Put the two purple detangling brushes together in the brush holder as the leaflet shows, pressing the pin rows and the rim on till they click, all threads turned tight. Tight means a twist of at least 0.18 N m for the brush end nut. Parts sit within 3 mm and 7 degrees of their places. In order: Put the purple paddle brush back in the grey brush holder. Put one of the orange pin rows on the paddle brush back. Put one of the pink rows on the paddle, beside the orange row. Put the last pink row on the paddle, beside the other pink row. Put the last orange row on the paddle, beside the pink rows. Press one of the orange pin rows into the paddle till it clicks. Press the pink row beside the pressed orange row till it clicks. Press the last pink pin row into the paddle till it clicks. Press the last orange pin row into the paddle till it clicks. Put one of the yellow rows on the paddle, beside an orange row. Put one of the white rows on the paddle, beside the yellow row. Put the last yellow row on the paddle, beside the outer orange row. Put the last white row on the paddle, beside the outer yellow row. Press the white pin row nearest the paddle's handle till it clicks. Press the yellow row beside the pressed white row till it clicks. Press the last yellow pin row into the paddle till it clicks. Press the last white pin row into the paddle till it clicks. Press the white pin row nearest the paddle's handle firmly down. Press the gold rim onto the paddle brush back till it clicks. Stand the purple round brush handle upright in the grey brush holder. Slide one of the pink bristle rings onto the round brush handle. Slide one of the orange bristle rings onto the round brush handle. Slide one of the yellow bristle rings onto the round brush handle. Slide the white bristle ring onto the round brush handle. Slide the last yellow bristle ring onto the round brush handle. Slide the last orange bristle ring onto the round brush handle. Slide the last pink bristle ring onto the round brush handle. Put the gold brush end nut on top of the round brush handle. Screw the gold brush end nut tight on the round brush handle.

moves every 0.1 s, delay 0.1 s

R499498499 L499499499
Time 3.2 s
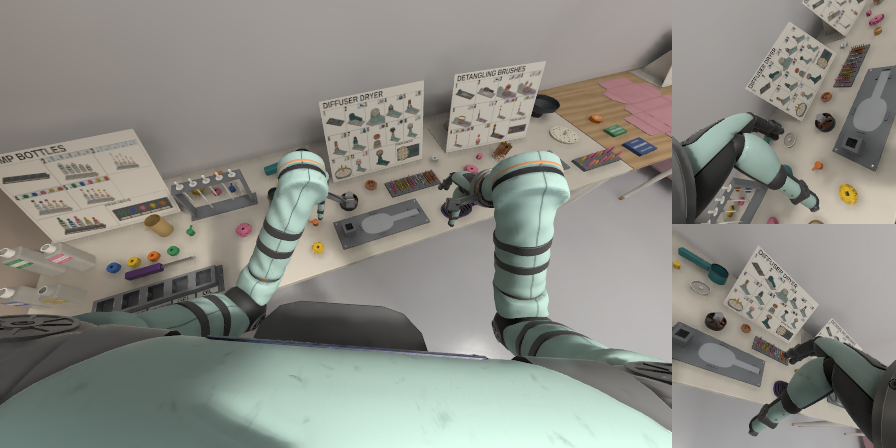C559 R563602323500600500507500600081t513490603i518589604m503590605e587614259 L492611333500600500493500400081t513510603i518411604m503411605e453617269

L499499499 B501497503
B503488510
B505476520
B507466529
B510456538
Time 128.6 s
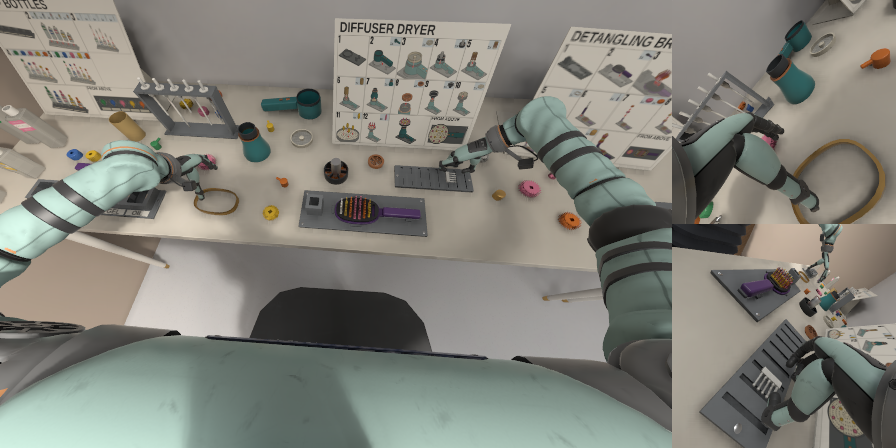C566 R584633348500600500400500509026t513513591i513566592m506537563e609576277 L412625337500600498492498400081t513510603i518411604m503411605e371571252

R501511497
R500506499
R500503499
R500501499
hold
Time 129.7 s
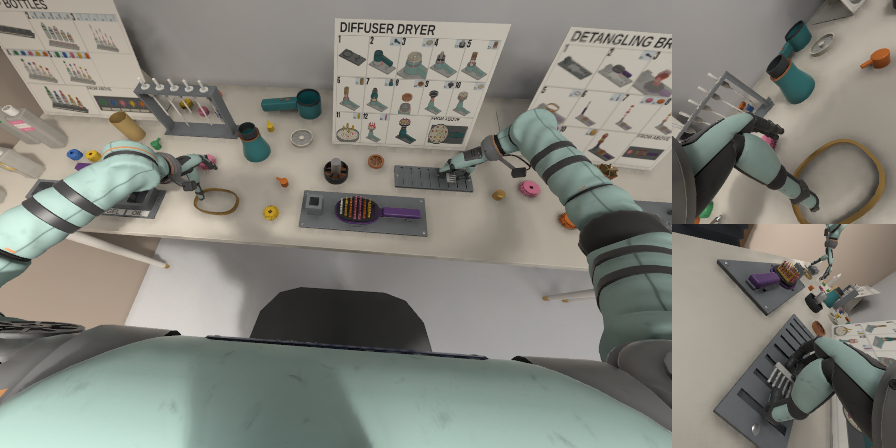C566 R584638347500600500400500510019t514517590i514561591m506537563e608579277 L412625337500600498492498400081t513510603i518411604m503411605e371571252

Rt500501500
Rt500503500i500496500
Rt500501500i500500501
Rt500502500i500498500m500500499
Rt500503499i500497499m500500497
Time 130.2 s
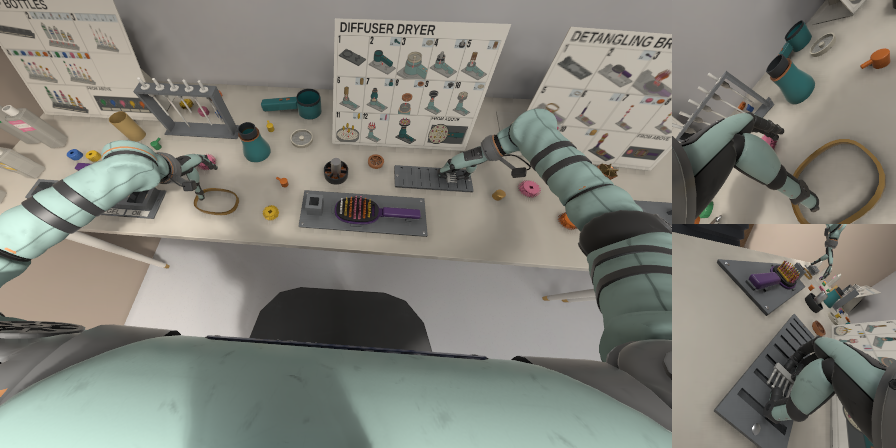C566 R584638347500600500400500510016t514519591i514557591m506537563e608579277 L412625337500600498492498400081t513510603i518411604m503411605e371571252

hold
Rt501504499i501495499m500500497
Rm500500497
hold
hold
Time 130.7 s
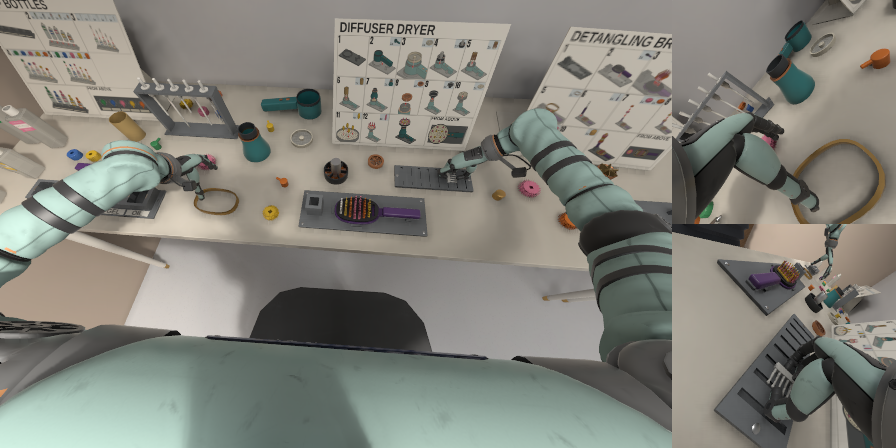C566 R584638347500600500400500510015t514519591i515557592m506537558e608579277 L412625337500600498492498400081t513510603i518411604m503411605e371571252

R500498499t500504498m500500497
R500496498
R500493499
R500490499
R500485499
R499482498
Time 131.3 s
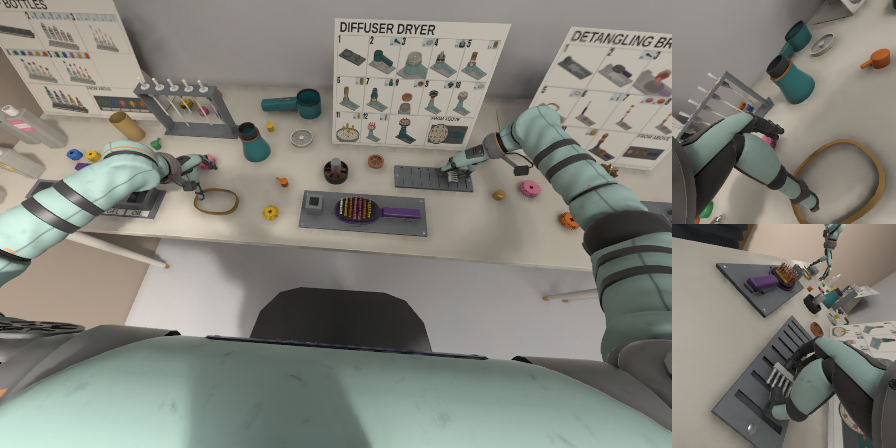C566 R584636347500600500400500510015t514520591i515557592m506537555e609578276 L412625337500600498492498400081t513510603i518411604m503411605e371571252

R492480493
R484480487
R475486478
R466492471
R460496467
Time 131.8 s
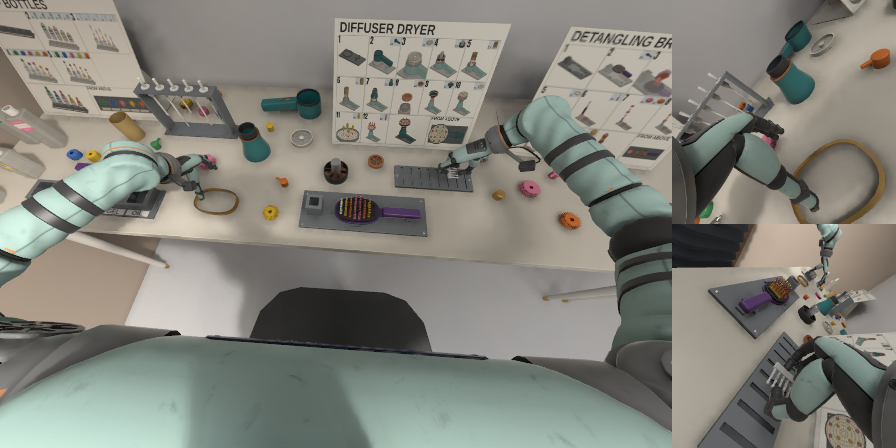C566 R577627342501600501400501510015t514520591i515557592m506537555e615576271 L412625337500600498492498400081t513510603i518411604m503411605e371571252

R458498466
R458499465499499501500
R458501466
R464504471
R472508477
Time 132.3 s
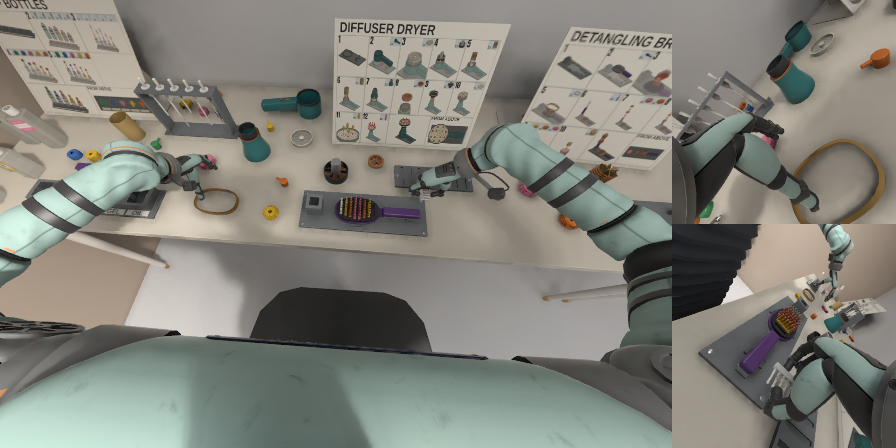C566 R555626324501600500400501509015t514520591i515557592m506537555e618578264 L412625337500600498492498400081t513510603i518411604m503411605e371571252

R483508486
R493508493499499501500
R498504497
R500500498500500501500
hold
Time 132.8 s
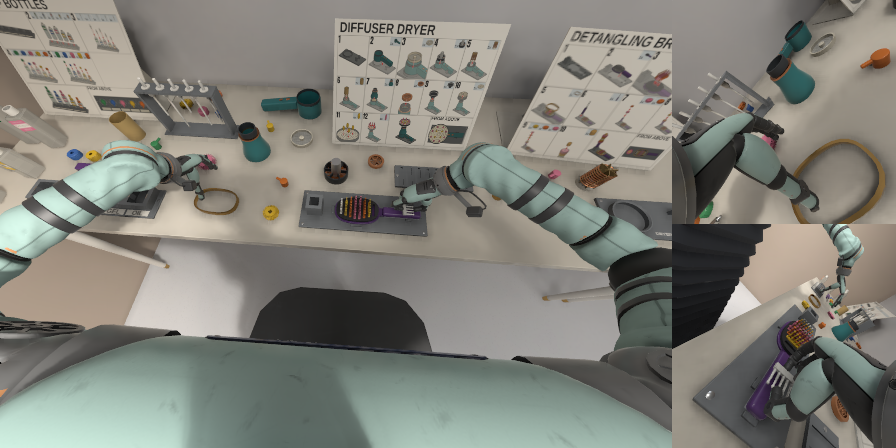C566 R546630317500600499400500508015t514520591i515557592m506537555e617582263 L412625337500600498492498400081t513510603i518411604m503411605e371571252

hold
R501501500
R501504500
R500505500501500499500
R500505500
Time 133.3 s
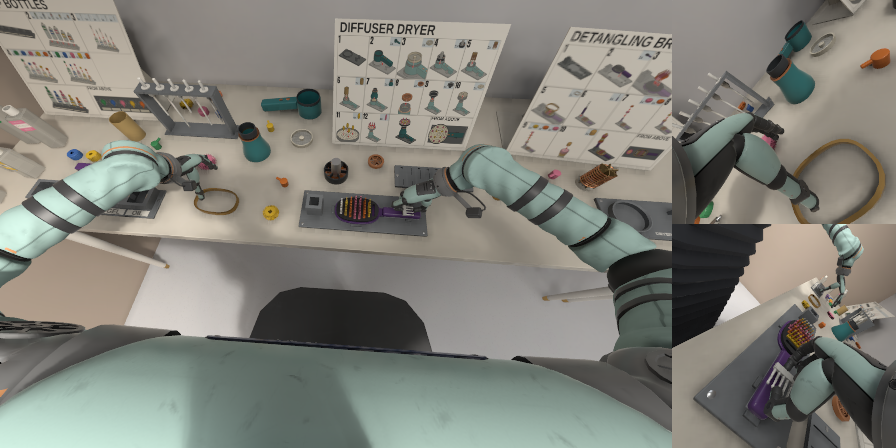C566 R546632317499600499400499508015t514520591i515557592m506537555e617583263 L412625337500600498492498400081t513510603i518411604m503411605e371571252

R501503499
R501501499
R500500499
hold
hold
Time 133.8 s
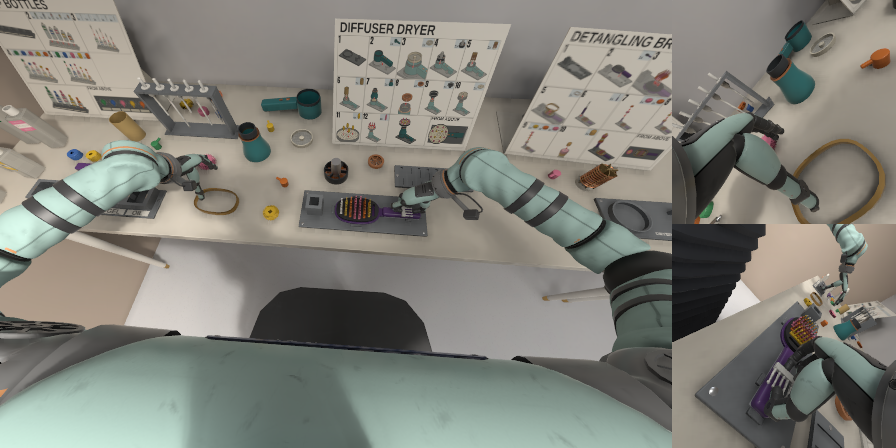C566 R546634318500600500400500509014t514520591i515557592m506537555e616584263 L412625337500600498492498400081t513510603i518411604m503411605e371571252

Rt500502499i500498499
Rt500500501i500499500
Rt500499500i500501500
Rt500498500i500501500
Rt500497500i500502500
Rt500496500i500503500
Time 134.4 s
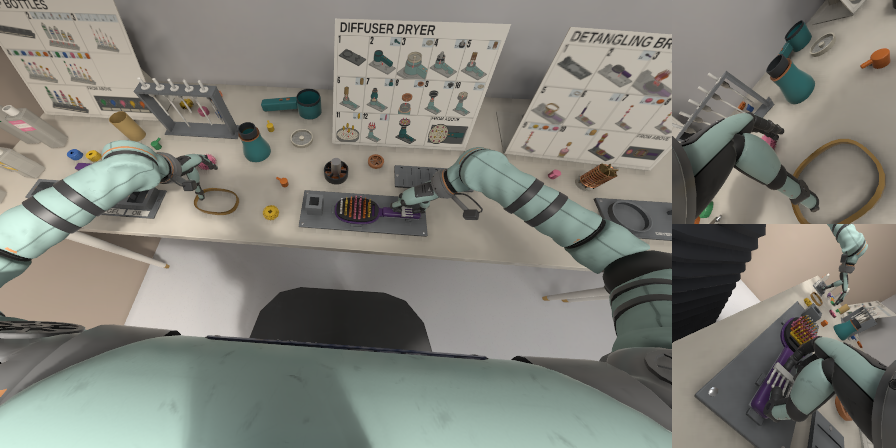C566 R546634318500600500400500508016t514519591i514558592m506537555e616584263 L412625337500600498492498400081t513510603i518411604m503411605e371571252

Rt498492500i499511500m500500503
Rt499494500i498512500m500500505
Ri498511499m500500505
Rm500500504
Rm500500503
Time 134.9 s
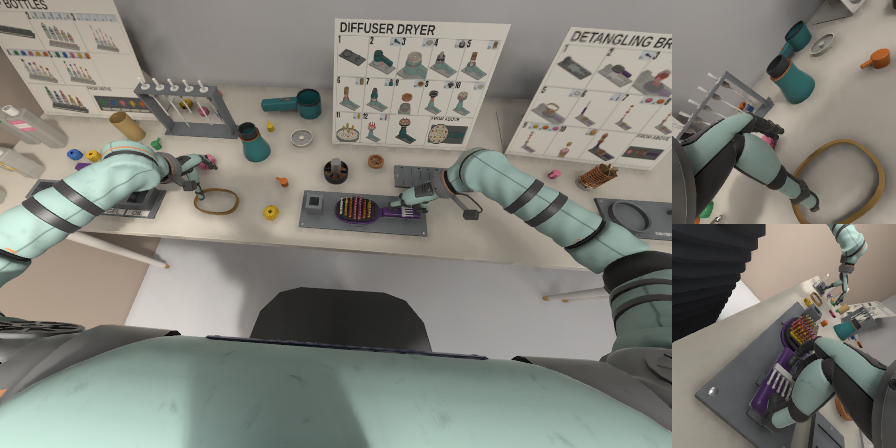C566 R546634318500600500400500508029t513511591i513569591m506537559e616584263 L412625337500600498492498400081t513510603i518411604m503411605e371571252

Rt500501500i500498501
Ri500496501
Ri500496501
Rt500502500i500497500
R501497499t501500500
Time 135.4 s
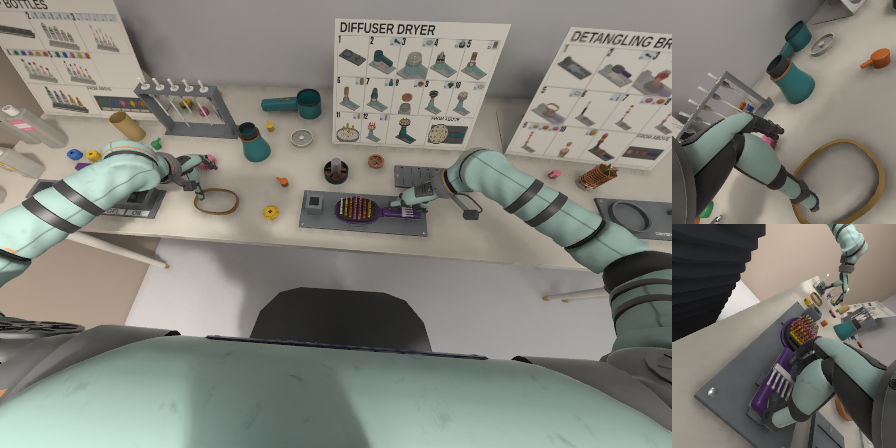C566 R546634318500600500400500508028t513512591i513569591m506536562e616584263 L412625337500600498492498400081t513510603i518411604m503411605e371571252

R501492499t500499500
R500484499i500499500
R500477499
R501476499
R500481499
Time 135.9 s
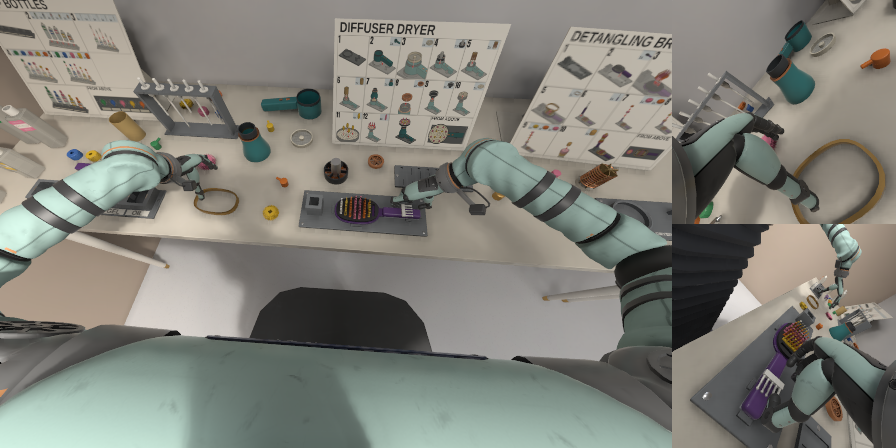C566 R546626317500600500400500508028t513511591i513567591m506536562e618581263 L412625337500600498492498400081t513510603i518411604m503411605e371571252

R500488499
hold
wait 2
Ri500501502
Rt501497506i499506508
Rt503489512i499514512
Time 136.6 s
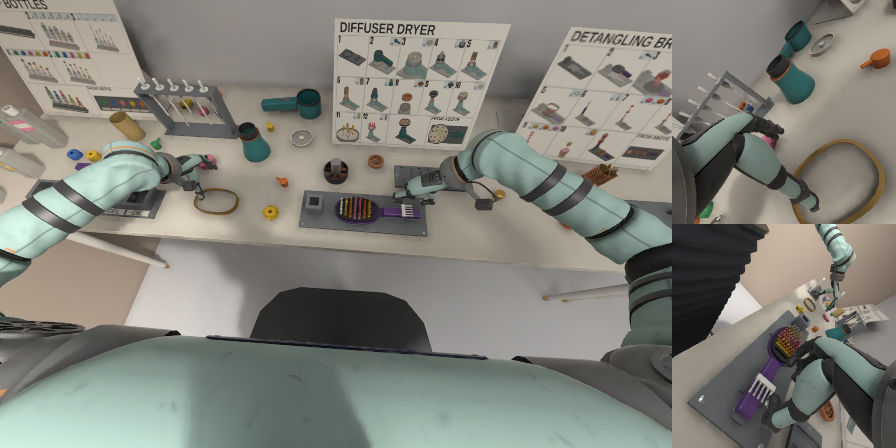C566 R546622317500600500400500508028t513511591i513568593m506536562e619578264 L412625337500600498492498400081t513510603i518411604m503411605e371571252

Rt498482512i500518510
Rt498482506i501513504
Rt500488501i501504501
Rt501495499i501502499
hold
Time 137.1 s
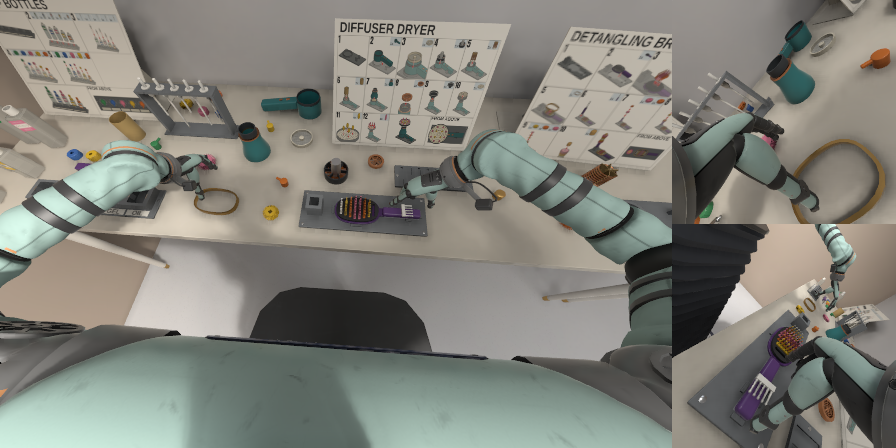C566 R546623317500600500400500508058t513490603i513585605m506536562e619578264 L412625337500600498492498400081t513510603i518411604m503411605e371571252

hold
R500498500499502501500t500507501i500495500
R501498500498505502500t499512501i499489500
R501499499497509504500t499515501i499490500
R501499499496512506500t500513500i500494499
R503499500495514507500t500505500i500500499
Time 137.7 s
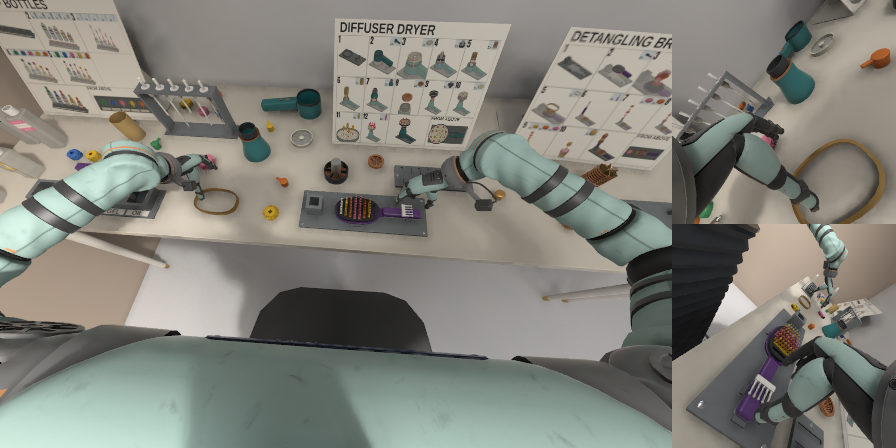C566 R546622317497600497401497516042t513501605i512575606m506536562e619578263 L412625337500600498492498400081t513510603i518411604m503411605e371571252

R504499500494515507500t500504500i500497500
R504499499494516507500i500499500
R504499499495516507500t500507500i500495500m500500499
R505499499495515507500t500499500i500501500m500500501
R505499499495515507500t500503500i500496500m499500500
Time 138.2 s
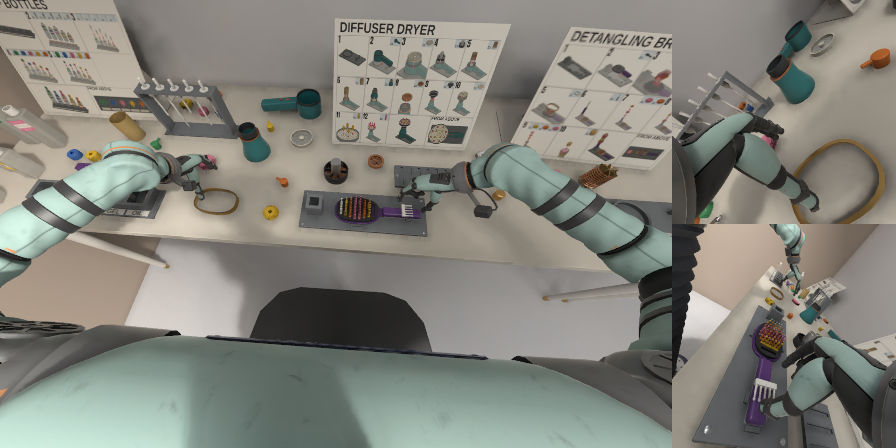C566 R547622317482598490411488545033t513509605i512572606m506537562e622579256 L412625337500600498492498400081t513510603i518411604m503411605e371571252

R505499499494515507500t500498500i500499500m500500501
R505499499494515507500i500499500
R506500499495515507500
R506500498495516507500
R505499498494516507500
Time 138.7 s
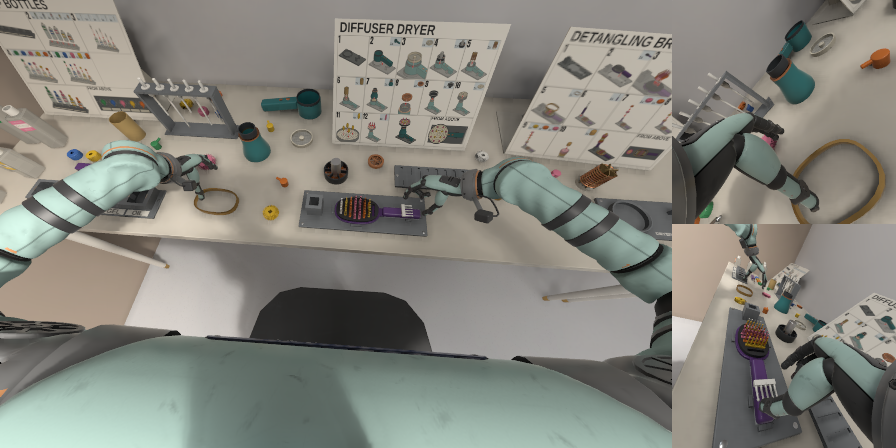C566 R550623317465593487430484569032t513509605i512570606m506536563e625580249 L412625337500600498492498400081t513510603i518411604m503411605e371571252

R505499498494515507500
R505499499495515507500
R505499499495515507500
R505499498494515507500
R505500498494515507500
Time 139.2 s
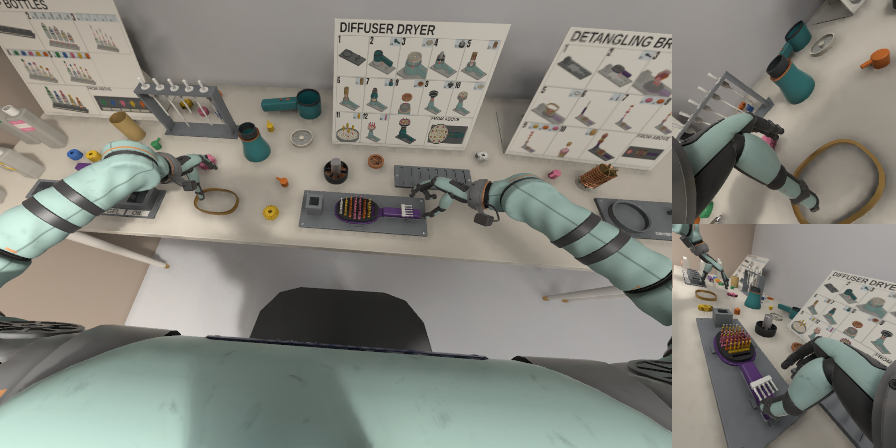C566 R552622317450586490456485588032t513509605i512570606m506536563e627580242 L412625337500600498492498400081t513510603i518411604m503411605e371571252

R504500498495515507500
R504500498495516507500
R504501498494516507500
R503502498494515506500
R501503498495514506500
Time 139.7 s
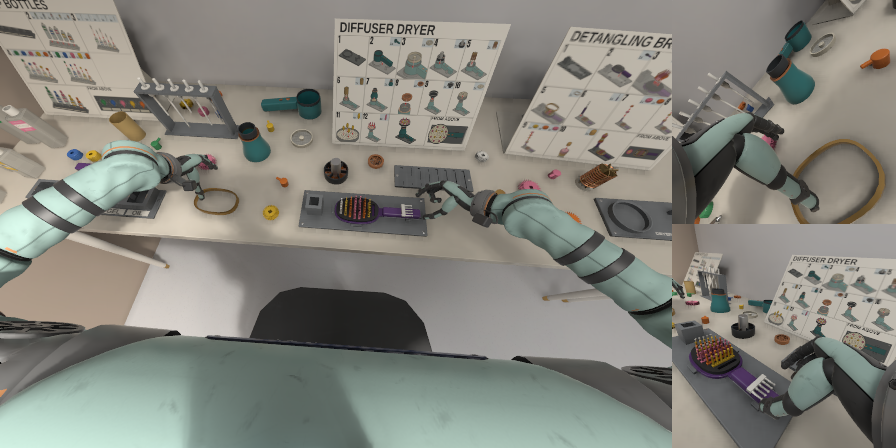C566 R554623317436577497486492599032t513509605i512570606m506536563e627582235 L412625337500600498492498400081t513510603i518411604m503411605e371571252

R500503499495513506500
R501502499496511505500
R501501499498507503500
R500500499499503501500
hold
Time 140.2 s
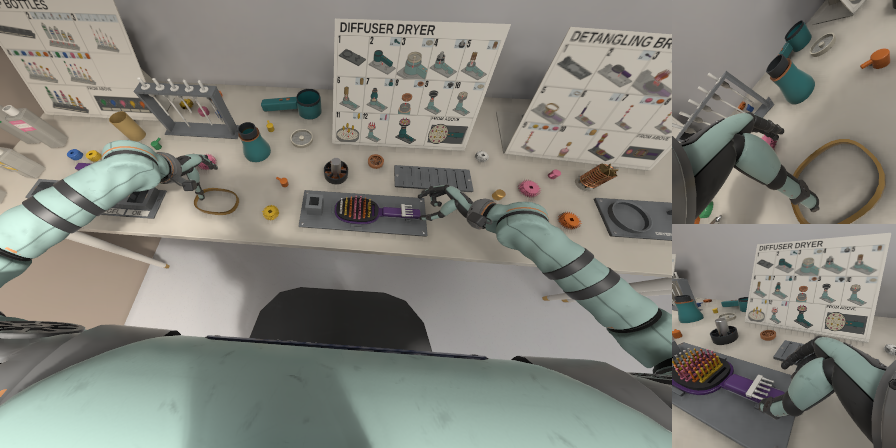C566 R555625317430571506508500600032t513509605i512570606m506536563e623589228 L412625337500600498492498400081t513510603i518411604m503411605e371571252

hold
hold
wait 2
R497501499501500503500
R494504500501499505500
R489508501500498508500
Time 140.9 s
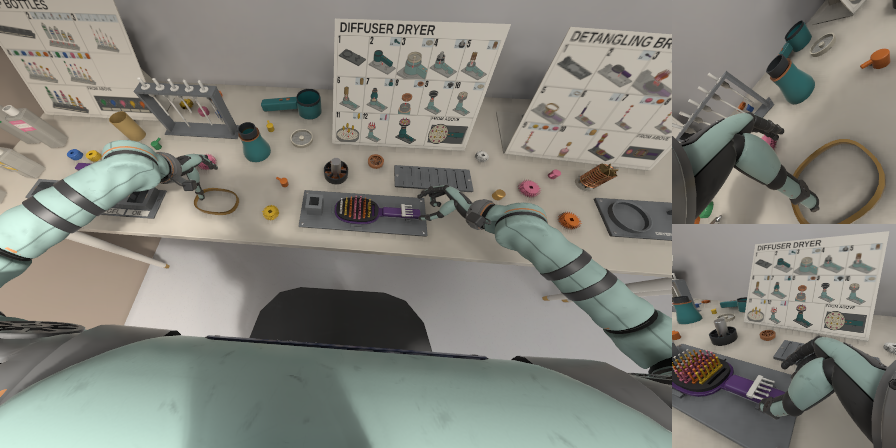C566 R554625317428570506508500600032t513509605i512570606m506536563e622590228 L412625337500600498492498400081t513510603i518411604m503411605e371571252

R485511502501497511500
R485512502501498509500
R487510501500499506500
R490506500
R494502499
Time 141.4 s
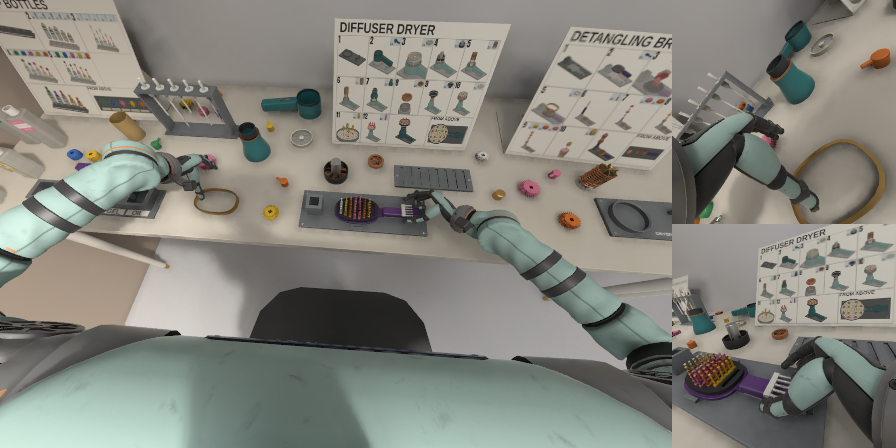C566 R546631318419558504505500600032t513509605i512570606m506536563e619593231 L412625337500600498492498400081t513510603i518411604m503411605e371571252

R498500499501500500500
hold
hold
Rt500502500i500498500
Rt500505500i500496500
Ri500496500
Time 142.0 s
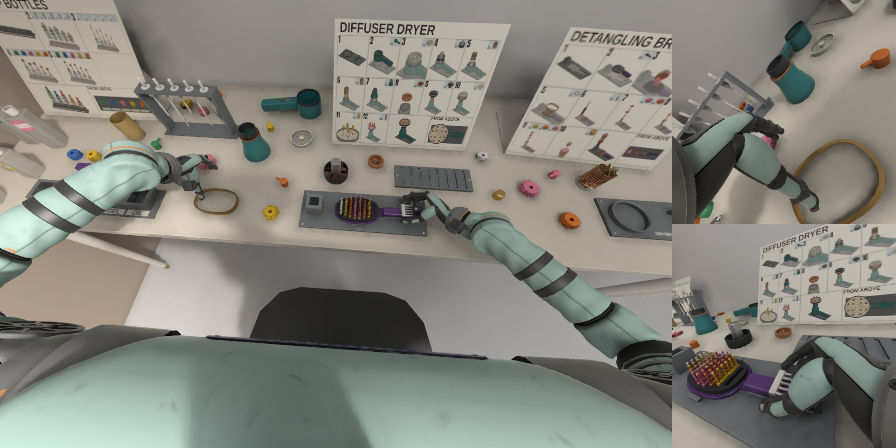C566 R545632318418557504504500600031t513509605i512569606m506536563e618595232 L412625337500600498492498400081t513510603i518411604m503411605e371571252

Rt500504500i500495500
Rt500504500i500495500
Rt500504500i500494500
Rt500504500i500494500
Rt500504500i500493500
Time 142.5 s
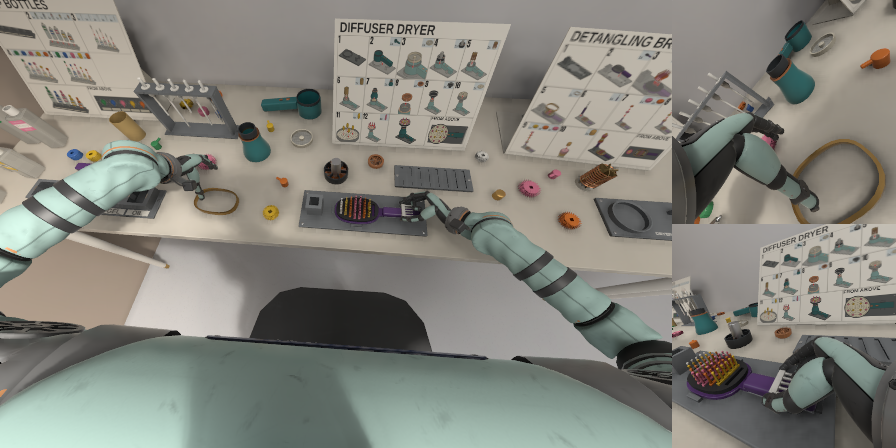C566 R545632318418557504504500600021t513515605i512562606m506536563e618595232 L412625337500600498492498400081t513510603i518411604m503411605e371571252

Rt500503499i501495499m500500499
Rt500508498i501492498m500500497
Rt500509498
Rt501511498i501491498m500500497
Rt501510499m500500497
Rt501509499
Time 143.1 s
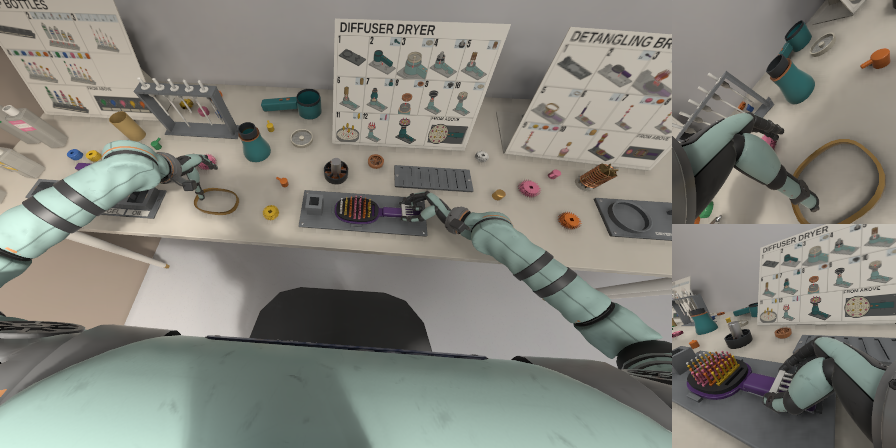C566 R545632318418557504504500600020t513516604i513560605m506537559e618595232 L412625337500600498492498400081t513510603i518411604m503411605e371571252

Rm500500497
hold
R500497499
R500495499m500500498
R500490499
R500486499
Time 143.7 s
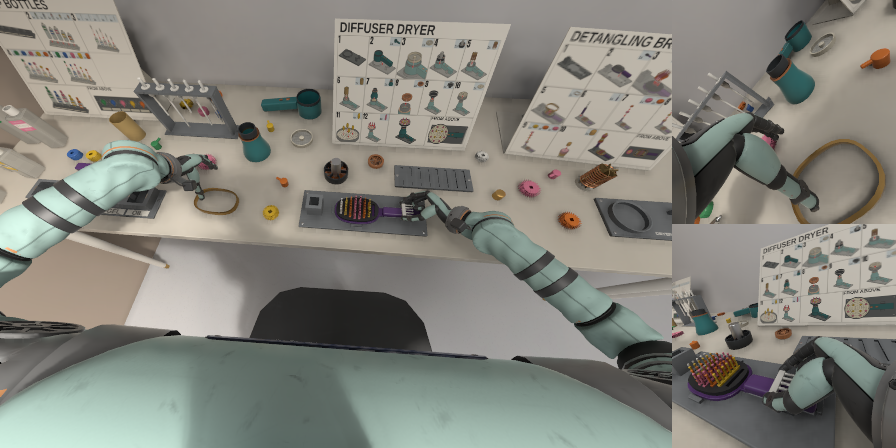C566 R545631318418557504504500600020t513516604i513560605m506537555e618595232 L412625337500600498492498400081t513510603i518411604m503411605e371571252

R500486499m500501498
R500488499
R500493499
R500497499
R500498499
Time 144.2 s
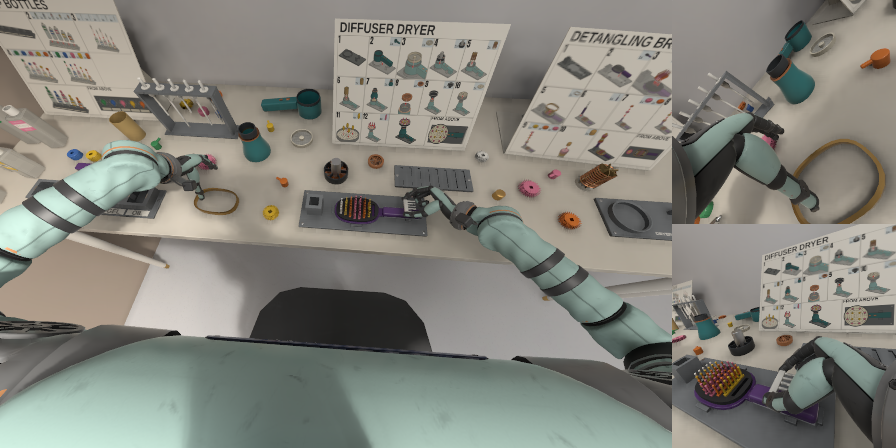C566 R545625318418557504504500600020t513516604i513560605m506538553e619593231 L412625337500600498492498400081t513510603i518411604m503411605e371571252

hold
R500498499
R500494499e500495501 L500494499e500494500
R500486499e502485502 L500486499501500500500e500486500
R500479499e503476504 L500479499e501480499
R500475499e503472504 L500474498e501476500
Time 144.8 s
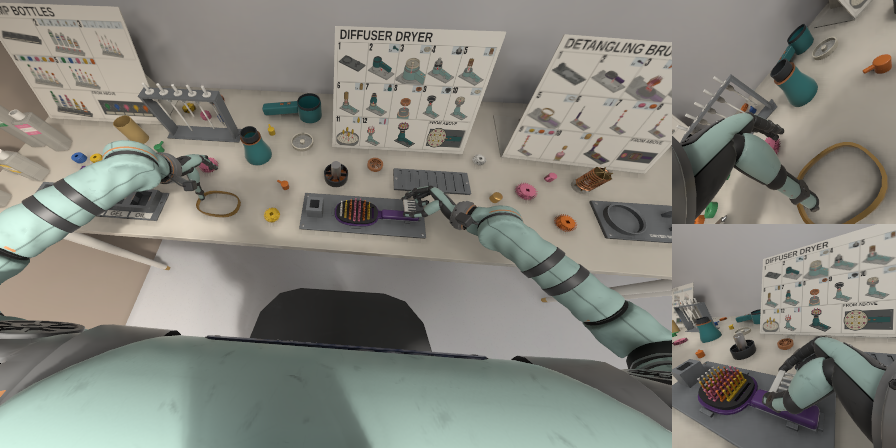C565 R545625320418557504504500600020t513516604i513560605m506538553e620594233 L412625339500600499492499400081t513510603i518411604m503411605e371571254

R501473499e503471504 L500472498e501475500
R501475499e503472503 L500475499e501477500
R500478499e501475502 L501478500e502480500
R500480500e500476502 L501480500e502481500
R500480499e501475502 L500480499e502480499
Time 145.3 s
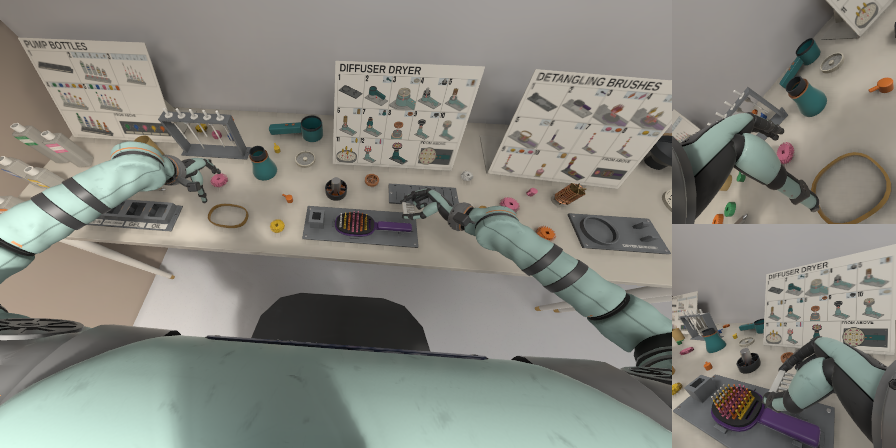C562 R545625325418557504504499600020t513516604i513560605m506538553e621592240 L413625345500600499492499400081t513510603i518411604m503411605e372571259

R501479499e501475502 L500479499e502480499
R501479499e501475502 L500479499e502480500
R500480499e501475503 L500480499e502481500
R500482499e500476503 L500482499e502482500
R500487499e499479503 L501487499e503485500
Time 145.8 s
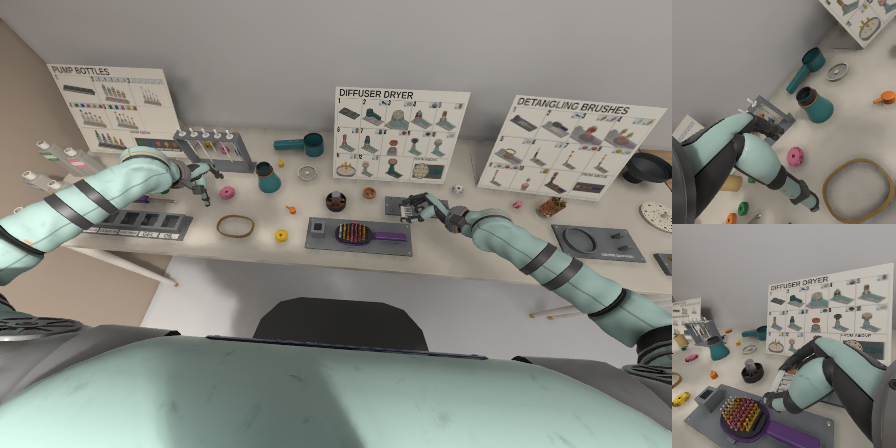C561 R545626330418557504504499600020t513516604i513560605m506538553e622590245 L413627349500600499492499400081t513510603i518411604m503411605e373572263

Re500487503
hold
L500499499
L500497499500500500500
hold
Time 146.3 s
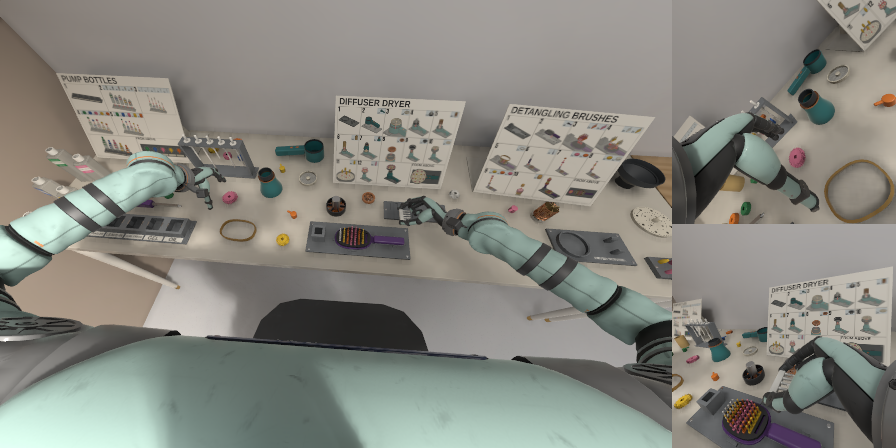C560 R545629331418557504504500600020t513516604i513560605m506538553e622589247 L413629350500600499492499400081t513510603i518411604m503411605e374573264

hold
R500500499500500498500
R500501499499500494500
R500504499499500490500
R499506499499500486500
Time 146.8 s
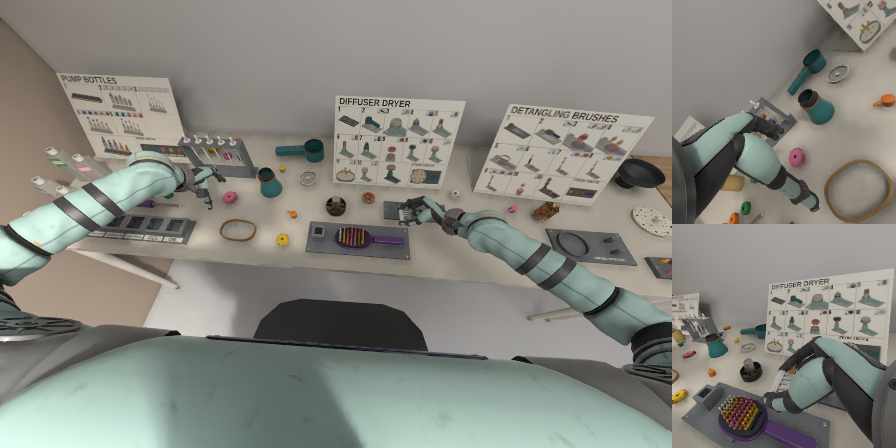C560 R546630331422562503504500600020t513516604i513560605m506538553e622590247 L413629350500600499492499400081t513510603i518411604m503411605e374573264

R499507499499500483500
R499508499499501482500
R499508499499501482500
R499508499499501481500
R499508499499500481500
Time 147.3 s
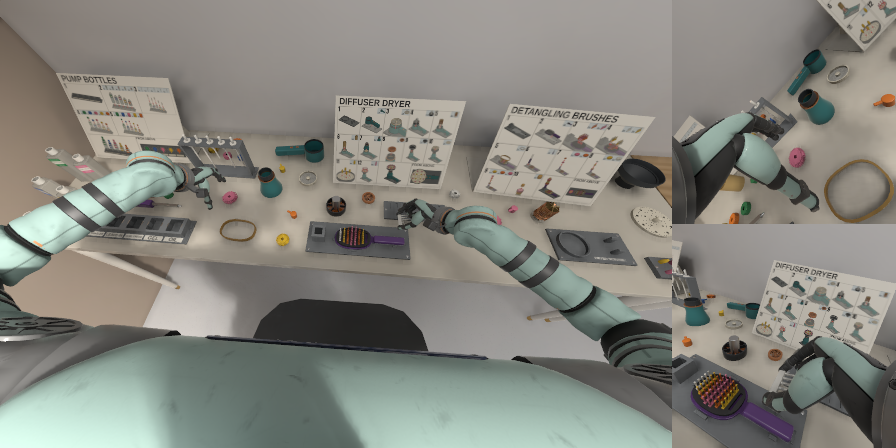C560 R546636331446584502506501600020t513516604i513560605m506538553e617596249 L413629350500600499492499400081t513510603i518411604m503411605e374573264

R499509499499500482500
R498509499499500482500
R498509498499500481500
R498509498499500481500
R499510499499501482500
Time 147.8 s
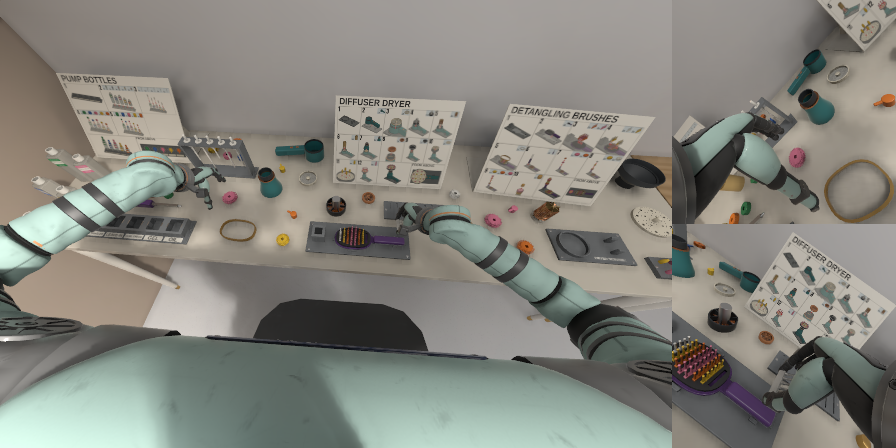C560 R546642330478598501506501600020t513516604i513560605m506538553e610600255 L413629350500600499492499400081t513510603i518411604m503411605e374573264

R499510499499501482500
R498510499499500482500
R498510499499500481500
R498510498498501481500
R499510499499501482500
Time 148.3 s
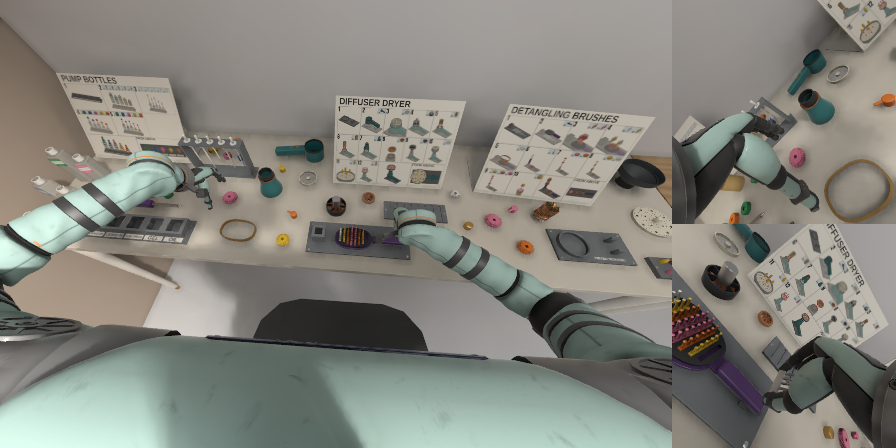C560 R546649330517599498508501600020t513516604i513560605m506538553e597607262 L413629350500600499492499400081t513510603i518411604m503411605e374572264

R499511499499500482500
R499511498499500482500
R499511499499500482500e478505509
R499511499499500484500e479503509
R499511499499501486500e481504506
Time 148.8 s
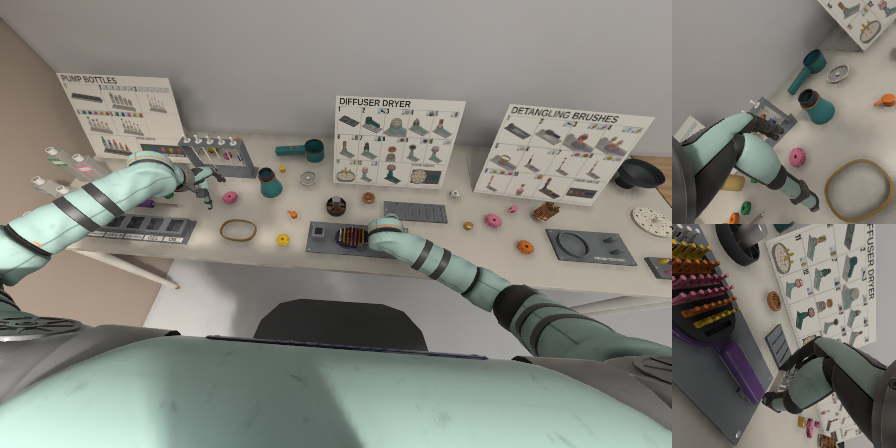C560 R547655330546589496508500600020t513516604i513560605m506538553e588610266 L413629350500600499492499400081t513510603i518411604m503411605e374573264

R500510499500500490500
R501507499500500495500
R501503499500500498500
hold
hold
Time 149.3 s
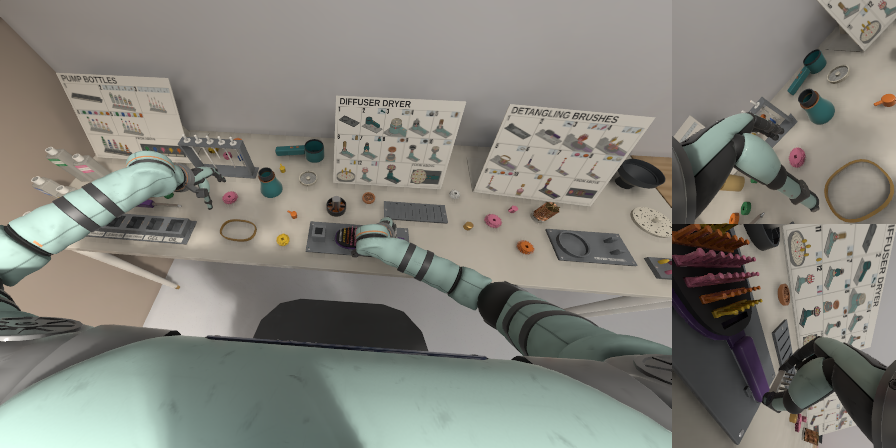C560 R547660330557582495508500600020t513516604i513560605m506538553e581612267 L413629350500600499492499400081t513510603i518411604m503411605e374573264

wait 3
R501501499500500501500
R501504499
R500506499500500501500
R500507499500500502500
R501506499
